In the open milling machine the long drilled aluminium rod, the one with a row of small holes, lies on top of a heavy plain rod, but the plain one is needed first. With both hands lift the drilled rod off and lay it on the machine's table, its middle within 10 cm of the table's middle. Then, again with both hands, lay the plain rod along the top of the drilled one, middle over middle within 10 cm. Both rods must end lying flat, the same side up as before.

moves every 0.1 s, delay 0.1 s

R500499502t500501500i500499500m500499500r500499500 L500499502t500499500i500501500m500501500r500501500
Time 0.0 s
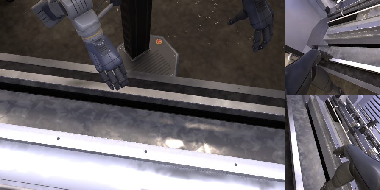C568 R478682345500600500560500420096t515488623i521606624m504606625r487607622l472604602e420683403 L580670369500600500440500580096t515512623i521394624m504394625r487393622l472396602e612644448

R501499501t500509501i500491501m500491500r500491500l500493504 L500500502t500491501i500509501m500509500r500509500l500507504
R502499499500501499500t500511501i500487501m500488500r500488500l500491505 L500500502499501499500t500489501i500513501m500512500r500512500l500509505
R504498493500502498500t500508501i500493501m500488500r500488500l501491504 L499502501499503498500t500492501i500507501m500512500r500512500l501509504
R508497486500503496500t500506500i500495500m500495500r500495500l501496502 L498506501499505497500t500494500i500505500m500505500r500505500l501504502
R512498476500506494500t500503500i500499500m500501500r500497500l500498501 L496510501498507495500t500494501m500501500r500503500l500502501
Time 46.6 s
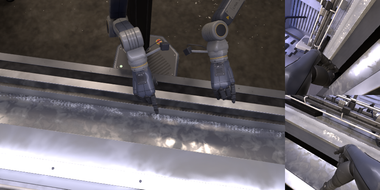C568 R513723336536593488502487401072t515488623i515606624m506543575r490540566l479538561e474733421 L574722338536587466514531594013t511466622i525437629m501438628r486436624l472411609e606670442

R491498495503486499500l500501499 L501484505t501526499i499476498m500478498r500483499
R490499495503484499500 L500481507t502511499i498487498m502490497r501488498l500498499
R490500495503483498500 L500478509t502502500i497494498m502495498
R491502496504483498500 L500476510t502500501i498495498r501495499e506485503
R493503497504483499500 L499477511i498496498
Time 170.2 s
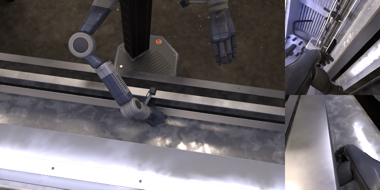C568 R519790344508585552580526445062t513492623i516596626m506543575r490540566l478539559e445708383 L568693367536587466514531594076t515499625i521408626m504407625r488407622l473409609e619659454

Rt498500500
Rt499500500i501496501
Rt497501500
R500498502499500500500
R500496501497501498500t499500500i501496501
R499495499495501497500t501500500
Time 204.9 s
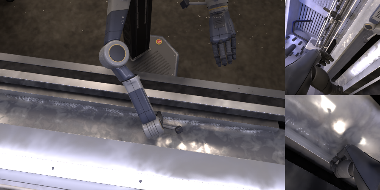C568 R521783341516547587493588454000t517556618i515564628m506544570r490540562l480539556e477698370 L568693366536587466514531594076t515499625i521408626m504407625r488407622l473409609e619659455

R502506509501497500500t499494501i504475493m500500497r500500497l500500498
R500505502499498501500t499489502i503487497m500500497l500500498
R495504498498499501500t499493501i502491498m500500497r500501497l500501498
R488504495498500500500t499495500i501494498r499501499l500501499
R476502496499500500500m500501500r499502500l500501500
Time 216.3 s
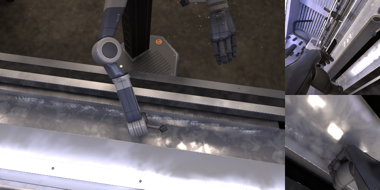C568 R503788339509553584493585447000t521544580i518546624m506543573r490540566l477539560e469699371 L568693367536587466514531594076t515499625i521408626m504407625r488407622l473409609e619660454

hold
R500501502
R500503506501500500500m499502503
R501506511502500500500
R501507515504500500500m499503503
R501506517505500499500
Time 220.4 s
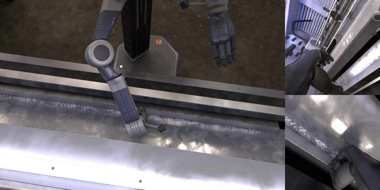C568 R503784345512543589493590457000t521544580i518541622m506543574r490540566l477539560e463697372 L568693365536587466514531594076t515499625i521408626m504407625r488407622l473409609e619659455

R507503536i505482489
Ri499504503 L501500501
Rt499499501i498510506 L499502496
R501500509t499499501i498509505
hold
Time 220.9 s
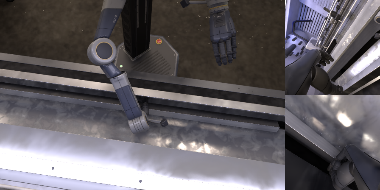C568 R505785352510538592494592462000t521544580i518544623m506543574r490540566l477539560e464699372 L568693366536587466514531594076t515499625i521408626m504407625r488407622l473409609e619660454

Ri500502501
R501499506499500500500
R500496497495500501500i500502501
R498493485491500501500i499502501 L500499503
R496493477489500501500
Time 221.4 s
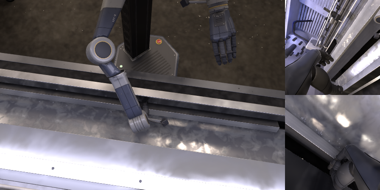C568 R504784349509544589494590456000t521544580i518547624m506544575r490540566l477539560e463697372 L568693367536587466514531594076t515499625i521408626m504407625r488407622l473409609e619660454

R496496477490500501500
R497501482493500501500
R498504489496500501500
R499506496
R500507502500500500500
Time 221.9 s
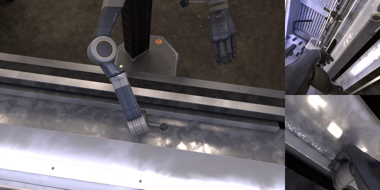C568 R503785340508554584493584447000t521544581i517548625m506544575r490540566l477539560e466697371 L568693367536587466514531594076t515499625i521408626m504407625r488407622l473409609e619660454

R501505506
R501502507
hold
hold
hold
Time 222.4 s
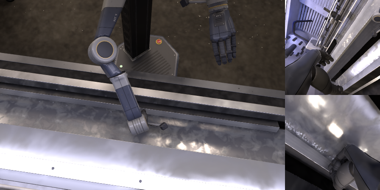C568 R503787341508553584493585447000t521544581i517548625m506544575r490540566l477539560e465698371 L568693367536587466514531594076t515499625i521408626m504407625r488407622l473409609e619660454

hold
R500497503e502496498
R501496505501500500500
R501499508502500500500
R502502513504500499500
R502504518506500499500i500499500
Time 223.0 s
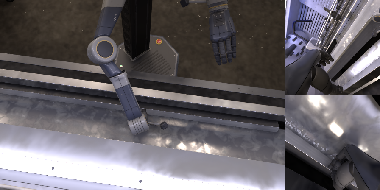C568 R503786343509551585493586449000t521544581i517548625m506544575r490540566l477539560e465697371 L568693367536587466514531594076t515499625i521408626m504407625r488407622l473409609e619660454

R504506526508499499500
R505506533509498499500i500501500
R506506539509498499500
R507506541
hold
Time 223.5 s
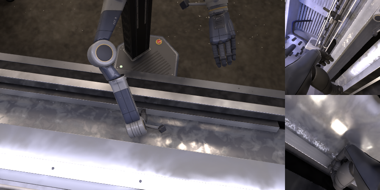C568 R503787343512546588493589454000t521543581i518546624m506543575r490540566l477539560e464698371 L568694365536587466514531594076t515499625i521408626m504407625r488407622l473409609e619660455

hold
hold
R507505542i499502501
R508504543508495500500i499503501
hold
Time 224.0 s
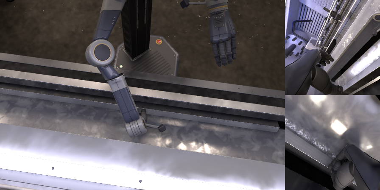C568 R503786343513547588492588454000t521544581i517550625m506543575r490540566l477539560e464698372 L568693366537587466514531594076t515499625i521408626m504407625r488407622l473409609e619660455

hold
R506508542508496499500
Ri500498500
Ri500497499
hold
R507508543i501494498
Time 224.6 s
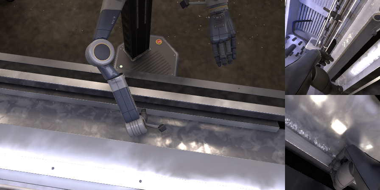C568 R504785343513547587493588454000t521544581i516552626m506543575r490540566l477539560e463697372 L568693366536587466514531594076t515499625i521408626m504407625r488407622l473409609e619660455

R507507544i501495498
hold
hold
Ri501492497
Ri501490497
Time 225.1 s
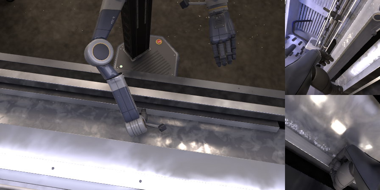C568 R504785343513547587493588453000t521544581i516554626m506543575r490540566l477539560e462697372 L568694366536587466514531594076t515499625i521408626m504407625r488407622l473409609e619660455

Ri502489497
R507507544510496500500
R507506545i502488496
R507506544i502486495
Ri502485495
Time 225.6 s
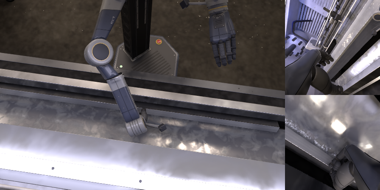C568 R504785343513547587492588454000t521544581i516552626m506543574r490540566l477539560e462697372 L568694366536587466514531594076t515499625i521408626m504407625r488407622l473409609e619660455

Ri503485494
hold
R500500510t500501500i500501500
R500497501499498500500i499506503
R499492492494499500500i499508504
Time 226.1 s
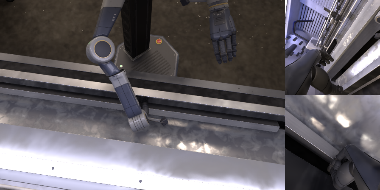C568 R505785352509542590494591459000t521545580i519542622m506543575r490540566l477539560e463699372 L568693367536587466514531594076t515499625i521408626m504407625r488407622l473409609e619660454

R497489482490500501500i499505502
R496491477489500502500i499503501e504488495
R497499477491500502500e509494497
R498506479493500501500i499502501e513502498
R498512485494500500500
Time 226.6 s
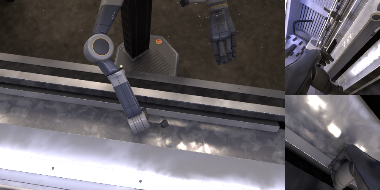C568 R503784339508557582492582444000t521544580i517548624m506543575r490540566l477539560e464694371 L568693367536587466514531594076t515499625i521408626m504407625r488407622l473409609e619660454

R498514492495500501500
R499509497
hold
hold
Rm500502501
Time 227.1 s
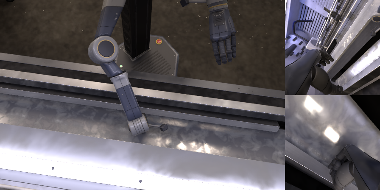C568 R502788336507560579491580440000t521544580i517548625m506542573r490540566l477539560e466697371 L568693367536587466514531594076t515499625i521408626m504407625r488407622l473409609e619660454

R500500501499500500500m500502502
R503495500497500499500m500502502
R507489497494501499500
R512483495490502500500
R515478494487502500500
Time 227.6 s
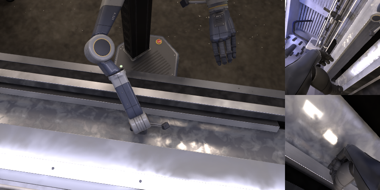C568 R506784334509568573491574433000t521544580i517548625m506544575r490540566l477539560e462692370 L568693367536587466514531594076t515499625i521408626m504407625r488407622l473409609e619660454

R516475493486502500500m500499499e491474498
R516475492486502500500e495475498
R515476492486502500500e498475498
R515478493487501499500
R513482495489501500500
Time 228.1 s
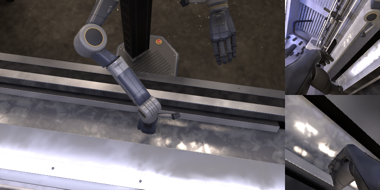C568 R514772328511585552489553416000t521544580i517548625m506543574r490540566l477539560e458677370 L568693367536587466514531594076t515499625i521408626m504407625r488407622l473409609e619660454

R509487496492501500500
R505493499496501500500
R502497501
hold
hold
hold
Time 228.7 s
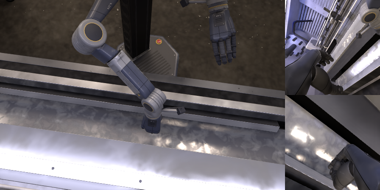C568 R517769327511588546487547413000t521544580i517548625m506543574r490540566l477539560e458674370 L568693367536587466514531594076t515499625i521408626m504407625r488407622l473409609e619660454

hold
Rt500500502i499503501
Rt499498518i498517504
Rt497481538i498532504
Rt496458541i499549499l501500500
Rt496448525
Rt497460507
